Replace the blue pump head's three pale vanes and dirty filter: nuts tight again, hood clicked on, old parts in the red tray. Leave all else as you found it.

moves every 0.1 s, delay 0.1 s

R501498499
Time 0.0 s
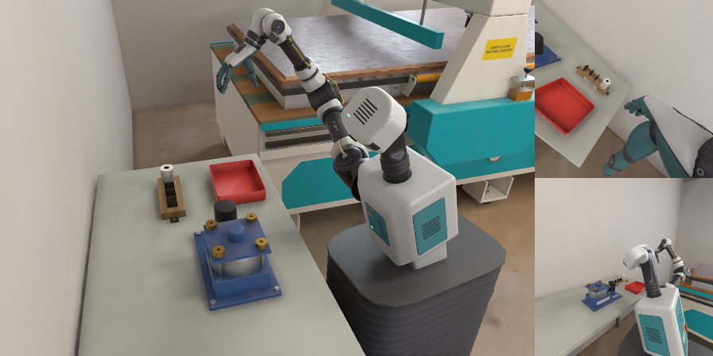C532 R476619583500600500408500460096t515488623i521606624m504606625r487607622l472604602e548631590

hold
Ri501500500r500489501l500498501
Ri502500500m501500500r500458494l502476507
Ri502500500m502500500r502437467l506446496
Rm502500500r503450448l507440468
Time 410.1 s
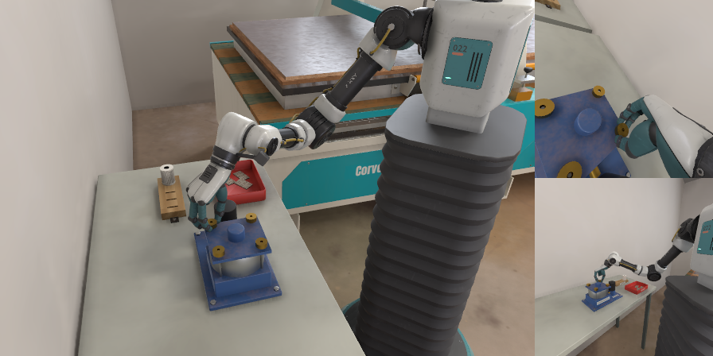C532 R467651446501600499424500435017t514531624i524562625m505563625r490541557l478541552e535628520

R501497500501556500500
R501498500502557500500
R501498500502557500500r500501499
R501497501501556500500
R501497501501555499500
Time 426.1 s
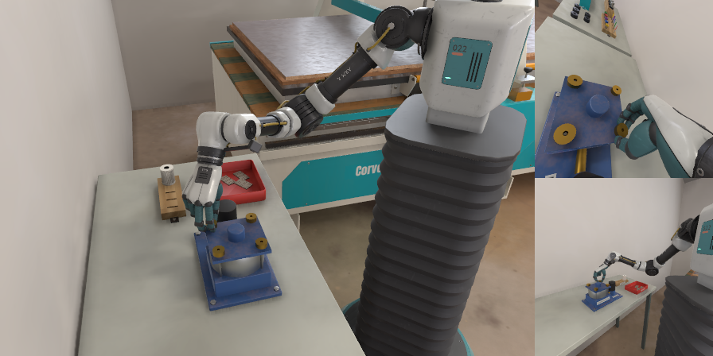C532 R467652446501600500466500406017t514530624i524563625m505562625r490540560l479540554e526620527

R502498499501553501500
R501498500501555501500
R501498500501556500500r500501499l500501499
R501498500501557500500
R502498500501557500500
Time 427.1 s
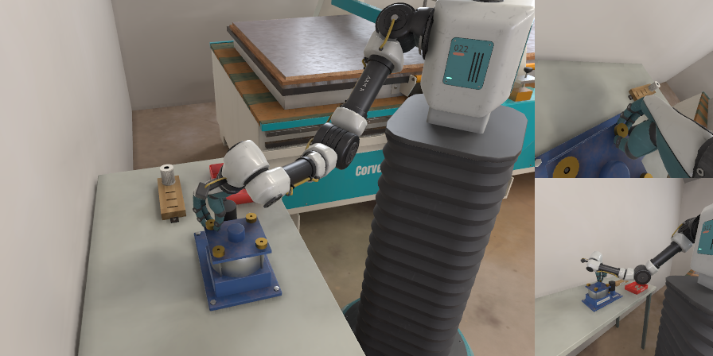C532 R467652445500600499431501572017t515530624i523563625m505561624r490542556l478542551e542619482

R502497500501498500500t500498500i500502500m500502500
R502498500501472500500t501497500i500504500m499503500
R502498501500454500500t500497500i500504500m500503500
R502498501500446500500m500502500
R501498501500444500500t500498500i499500500
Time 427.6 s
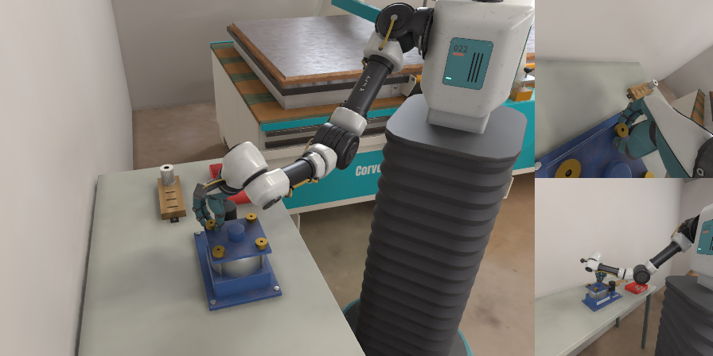C532 R467652445500600500420501560025t515526624i523567625m505565625r490542556l478542551e543623486

R501498500500444500500i500499500m500502500r500500502l500499501
R501498500500445501500i501500500m501502500r500498506l501498505
R501498500500444500500m501502500r500499505l500499504
R502498500499445500500i500501500l501498504
R502497500499446500500r500500502l501498503
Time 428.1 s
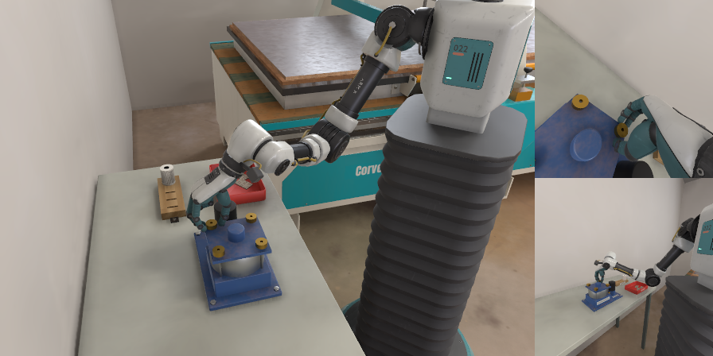C532 R467652446500600501413500451028t515525624i524568625m506568625r490541561l478540555e537629517

R501498500499448499500r500500502l501499503
R500498500500450499500r500500502
R500498500500453499500r500500502
R501497499499454499500r500500502l500500501
R500497499499454499500l500500501
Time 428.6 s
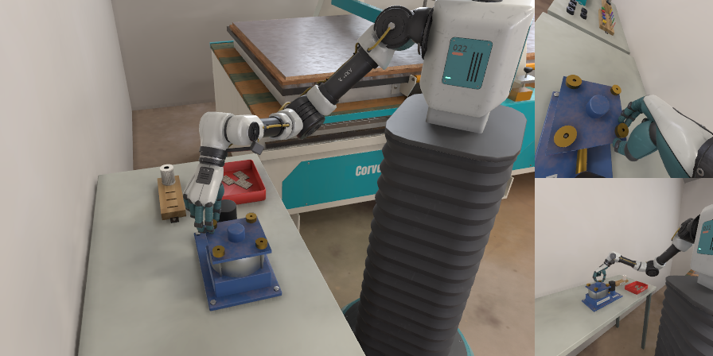C532 R467652446500600501480501402029t515525624i523568625m506568625r490541564l479539558e524619525

R500498500500455500500t500504500i500496500m500496500r500499501
R501498500500456500500r500499501
R501498500500458500500t500504500i500496500m500496500
R502497500500470500500t499499500i500496500m500496500
R503497500500488500500t500501500i500499500m500499500
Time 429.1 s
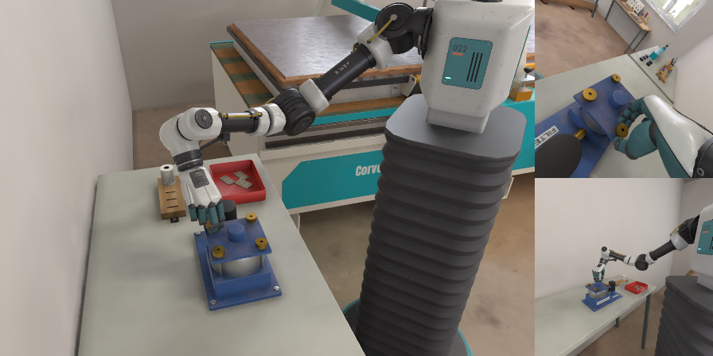C532 R467652445500600500563500422022t516527624i523565625m506564625r490540566l479539559e516605502

Rt501515496i499494498m500495498r500500498l500501499
R502497502500500500500t502528490i499489496m500490495r500500497l501500497
Rt503533486i498485494m500487493r500500497l501501497
Rt504530487r500500497
R502497500500512501500t504531487i497484494m499485493r500500497l501500498
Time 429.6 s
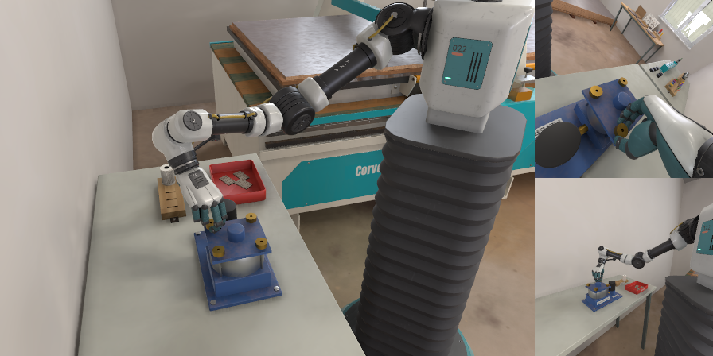C532 R467652445500600500567500426017t515530624i524563625m506562624r490540563l479539557e516605502

R502498501500529501500m499486494r500500497l500500498
R502497501500539500500r500500497l500500498
R502498501500543500500
R502498500500546500500t506531487m499485493r500501497l500501498
R502498500500546500500
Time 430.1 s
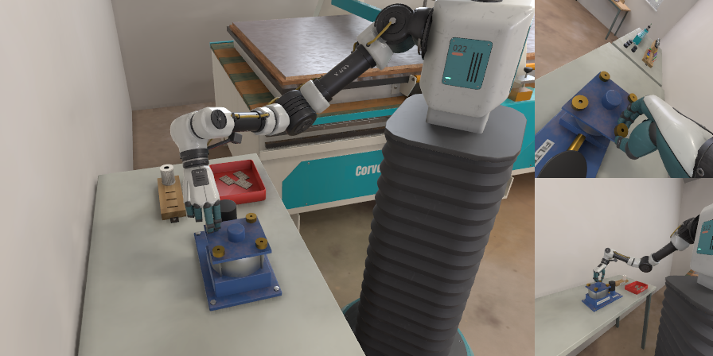C532 R467652446500600501521501402017t513530624i523563625m506562624r490540559l479540554e520614519

R502498500499546500500
R502498500500548501500r500501499l500501499
R502498500500551501500
R502498500500553500500
R502498500501554500500t507531487r500501499
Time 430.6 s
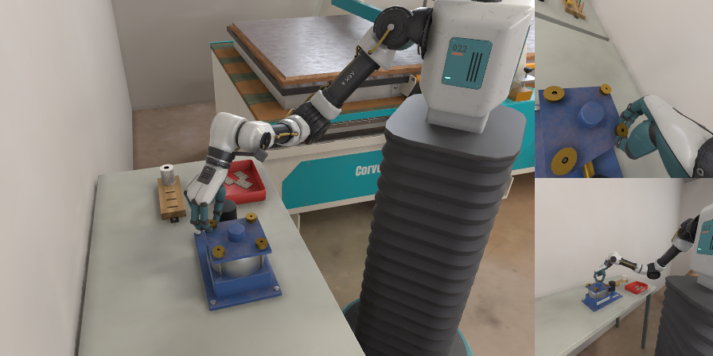C532 R467652446500600500437500422017t514530624i523563625m506562624r490541557l478541552e532625523

R502498500501556500500
R502498500501556500500
R502498500501556500500
R502498499502557500500
R502498499502556500500
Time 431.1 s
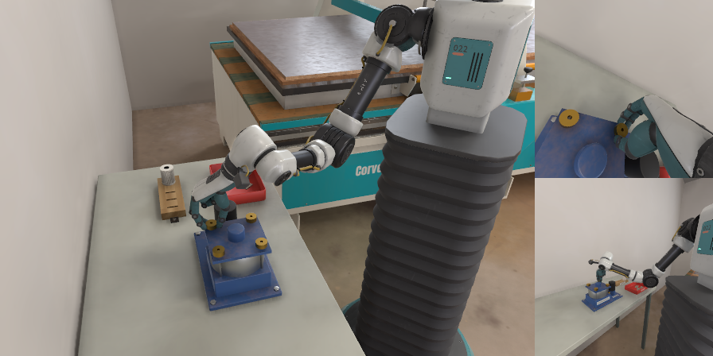C532 R467652446500600499403501524017t516530624i523564625m506561624r490542556l478542551e544627493

R502498499501555500500
R502497500501550500500t503524492i499487496m500489496
R502497500501530500500t501508498i500495499m500496499
R501497500501506500500t500499500i500501500m500501500
R502498500500479499500t501497500i499503500m500503500
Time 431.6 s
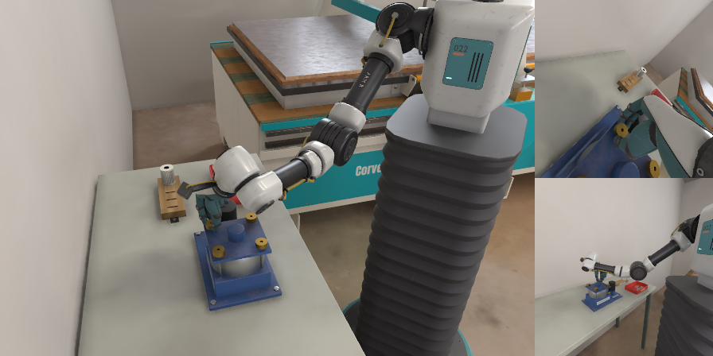C532 R467652445499600499447500585018t515530624i523564625m506562625r490542556l478542551e540615478

R502498500500457499500t501496500i499505500m500504500
R502498500500447500500m500503500
R501498500500445501500i500501500
R501498501500445501500i500499500m500501500r500499502l500499501
R501498501500444501500i501499500m500501500r500499504
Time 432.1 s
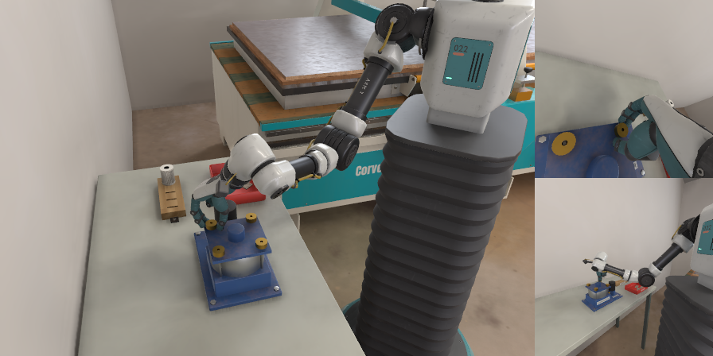C532 R467652445500600500402500517028t515525624i522569625m506567625r490542556l478542551e544629499

R501498500500445500500i501500500m500502500l501498505
R502498500500445500500r500499506l500500504
R502498500500445500500l500499503
R501498500499446499500r500499505l500500502
R501498500499449499500r500500502
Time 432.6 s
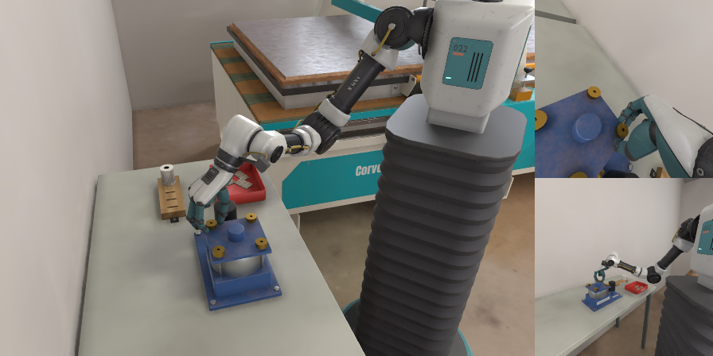C532 R467652445499600501434500424029t515525624i523568625m506569625r490540564l478540556e531625524

R500498501499453499500r500500502l501500502
R500498500500454499500
R500498500500453499500
R500497500500454500500t500504500i500496500m500496500l500500501
R501497500500456500500
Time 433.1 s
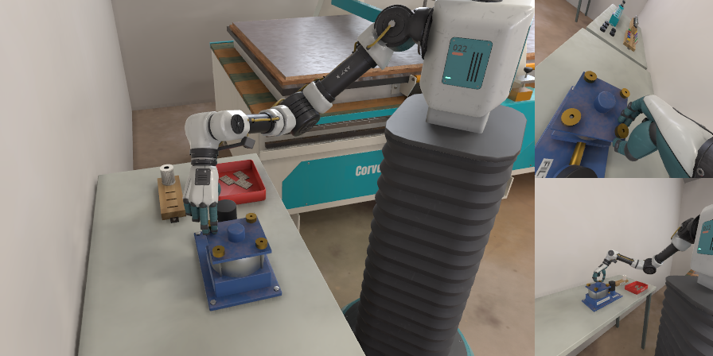C532 R467652446500600501509501400029t515525624i523568625m506569625r490540566l479539558e521616521

R501498500500458500500t499504500i500496500m500496500
R502498500499466500500t499499500i500495500m500496500
R503497500500482500500i501500500m500496500
R502498501501503500500t500506498i500498499m500499499
R501498502501524500500t502520494i499493497m500495497r500500497l500500498
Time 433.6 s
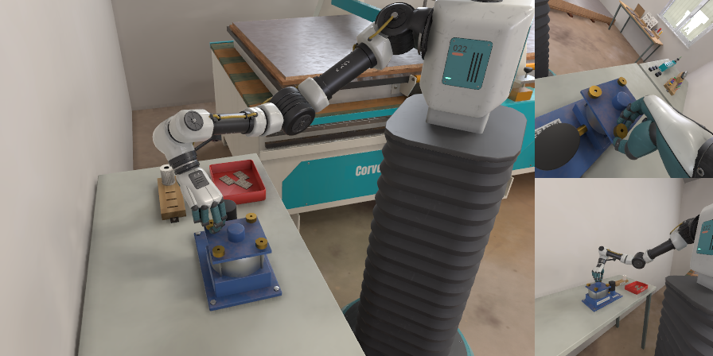C532 R467652445500600500567500425022t515526624i524564626m506563625r490540566l479539559e516605502

R501498502500537500500t502524493i498489497m500492496
R502497501499542500500t503519494i498490497r500500497l501500497
R503497500499545500500t504521493i498488496m499490496r500500497
R503498500500546501500t505524491i498485495m499488495l501501498
R503498499500547501500t506528489i498484494m499486494r500500497l500500498
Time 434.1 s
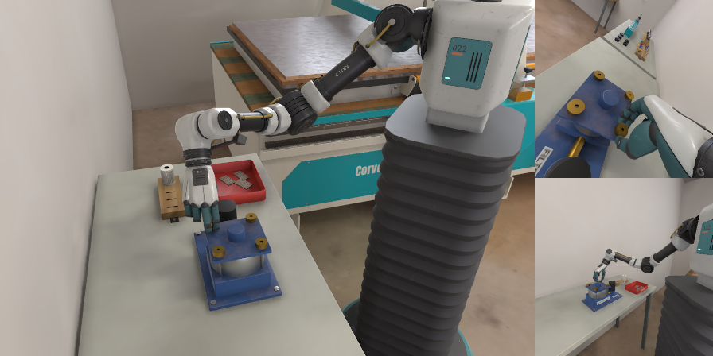C532 R467652446500600500509500400017t513531623i524564625m506563624r491540562l479540556e521615522

R503497499500548500500t507529488i497484494m500486493r500500497l500500498
R502498499500550500500l500500498
R502498499500552501500r499501497l500501498
R502497499500554501500
R502497499500555501500
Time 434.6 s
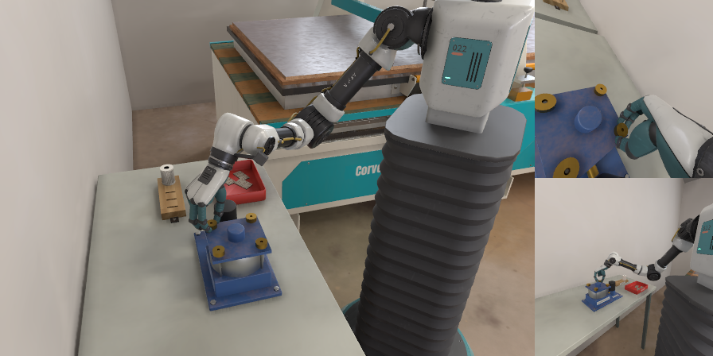C532 R467652446501600500427501431017t513531624i524563625m506562624r490540558l479540553e534627521

R502498499500557501500m499487494r500501499l500501499
R502498499501556500500
R502497499501556500500
R501497499501556500500t507529488i497483494r500501499l500500499
R501497499501556500500
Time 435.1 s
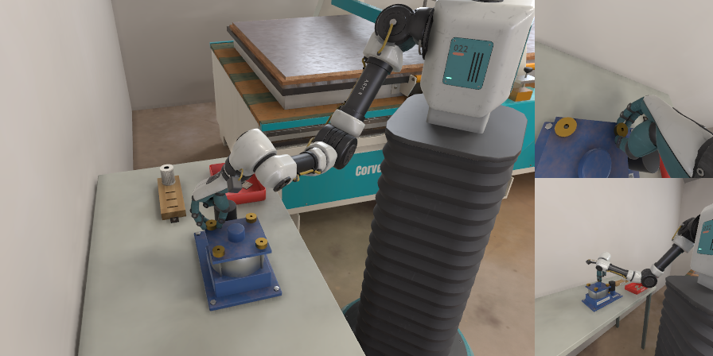C532 R467652446501600499407501537017t514531623i524563625m506562624r490541557l478542551e544625490

R501497500501554500500t506527490i498485495m500488495
R501497500501537501500t502513496i499493498m500495498
R501497500501515501500t499500500i501500500m500501500r500499501l500500501
R501497500500489500500t500498500i500503500m500503500
R502498500500467500500t501496500i500505500m500504500
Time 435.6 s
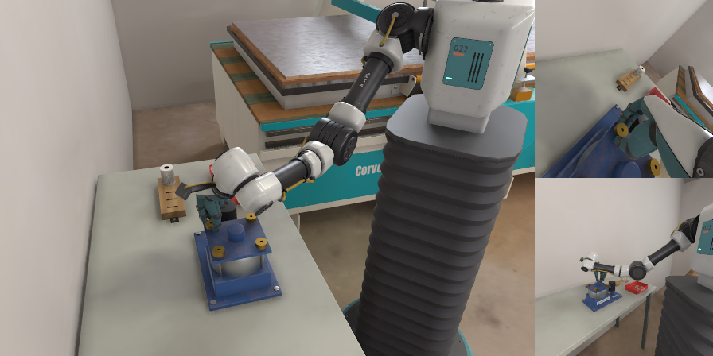C532 R467652445500600500446500584020t513529624i524565625m506563624r490542556l478542551e541617479

R502498501500454500500
R501498501500451500500i500501500
R501498500500450501500t500498500
R502498500500451501500m500501500r500499504l501499503
R502498500500450500500t501499500l500499503
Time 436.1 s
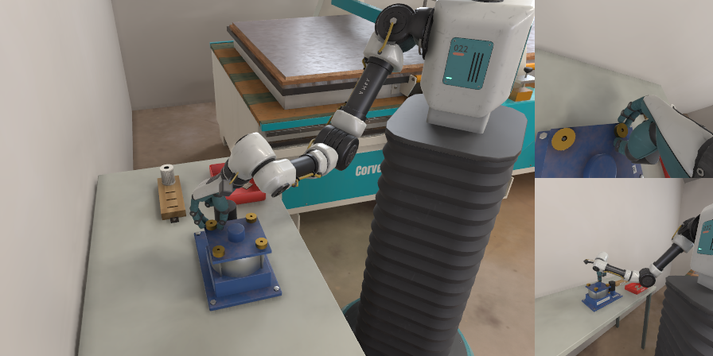C532 R467652445500600500403500523027t514526624i524568625m506567624r490541557l478542552e545628495

R501498500500450500500i500501500m500502500r500501505l501498505
R501498500500450500500m500501501r500500505l500500503
R501498501500451500500l500500502
R501498501499450499500r500499503l500500502
R501499500499450499500t500500501
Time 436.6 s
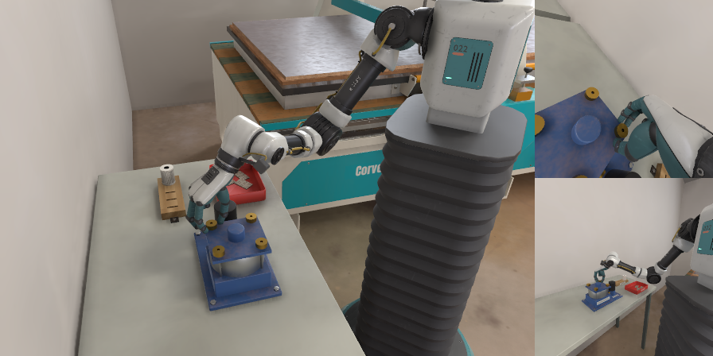C532 R467652446499600501423500436029t515525624i524569625m506568625r490540564l478540557e535628519

R501499500500451499500m500501500l501499502
R501498500500452499500i500499500m500499500
R500498500500453499500t500506500i500496500m500495500
R500498500499454499500i500496500
R501497500499463500500t500506500i500495500m500495500
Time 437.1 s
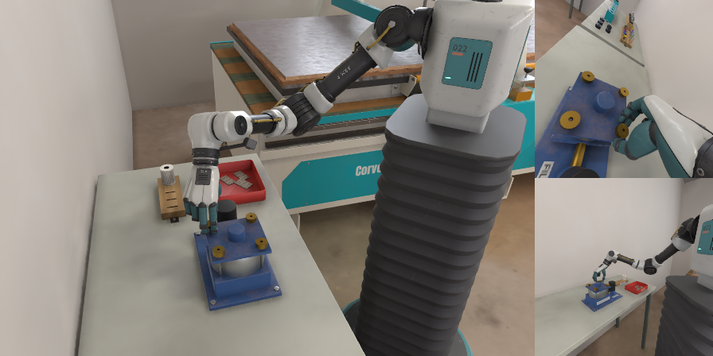C532 R467652446500600501503501400026t515526625i524567625m506567625r490540566l479539559e522616522

R502497500499482500500t500500499i500495500m501500500
R502497500500495500500t499502499i500501500m500499499
Rt500515495i499496498m500494497r500501499l500500499
Rt502528491i498490496m499487495r500500497l500500497
Rt503535486i498485495m499484493l501500497
